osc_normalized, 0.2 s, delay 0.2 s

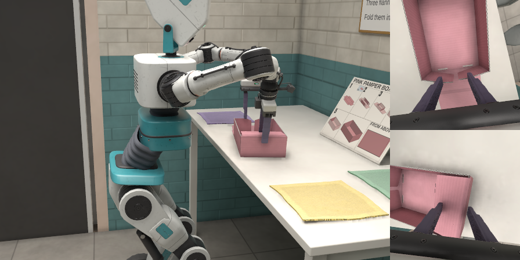R 408 -135 86, 7 28 -96, -21 -93 -29, 66. L 471 137 92, 0 0 -100, -98 22 0, 65. Base. Camera -202 -1582 536, 22 94 -27, 97 -22 1

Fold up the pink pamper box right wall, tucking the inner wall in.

[0.004, 0.012, -0.036, -0.214, 0.052, 0.001, 0.05, 0.000, 0.000, 0.000, 0.000, 0.000, 0.000, -0.03, 0.000, 0.000, 0.000]
